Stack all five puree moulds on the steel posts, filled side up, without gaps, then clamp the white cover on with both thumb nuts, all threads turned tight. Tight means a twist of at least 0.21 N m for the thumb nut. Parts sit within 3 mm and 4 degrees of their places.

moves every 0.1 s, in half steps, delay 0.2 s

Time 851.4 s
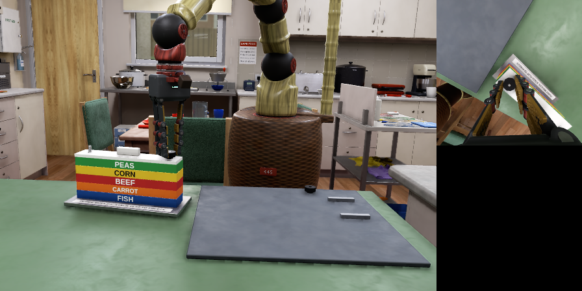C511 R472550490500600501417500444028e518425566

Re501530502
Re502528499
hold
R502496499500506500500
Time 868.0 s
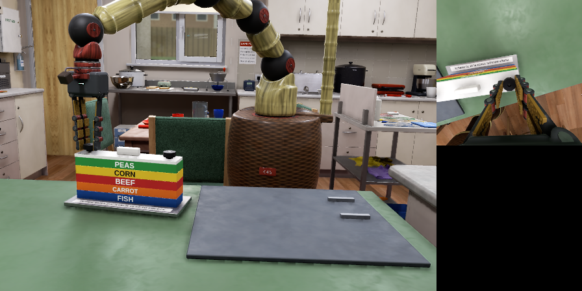C511 R419550501500600501410499544028e491442568

hold
R505496503
R503494503500498500500
hold
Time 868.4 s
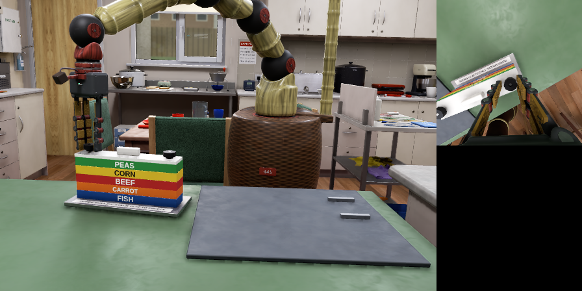C511 R420551501500600500416500554037e491442568

hold
hold
R502496501500486500500
R502496501500468500500
R501496502500432500500
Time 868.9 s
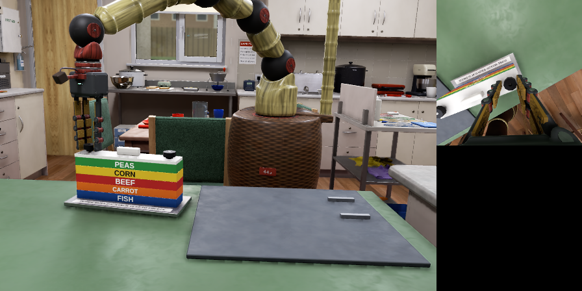C511 R419550501500600500415500553037e491441569

R502496501501400502500
R502496501501382502500
R504496501500378500500
R502496501500378500500
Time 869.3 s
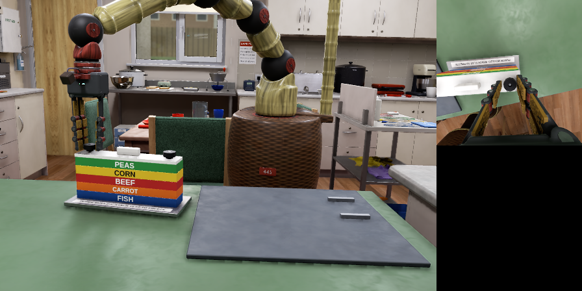C511 R419550501500600500401500514037e491442568

R501496504498378501500
R501496504499378502500
R503494503501378502500
R502494501501378502500
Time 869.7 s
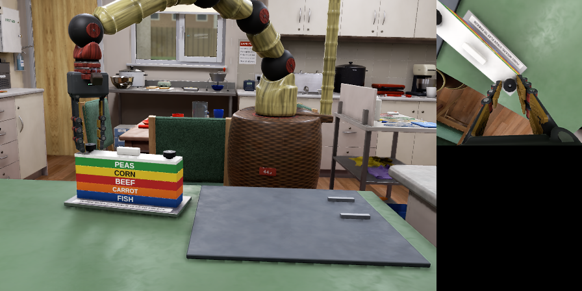C511 R419551501500600500424500435037e491442568

R502494499500378500500
R502496501500378500500
R502496501501378502500
R502496501501378502500
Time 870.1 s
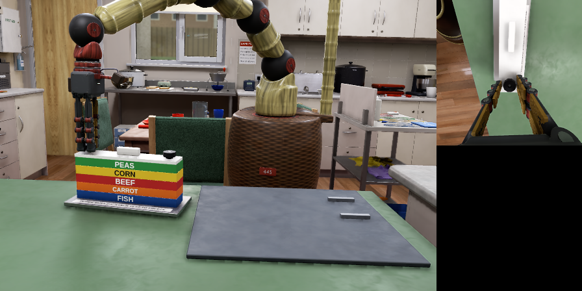C511 R419550501500600500499500400037e491442568

R502496501501378502500
R502496501500378500500
R502496501500378500500
R501496502500378500500
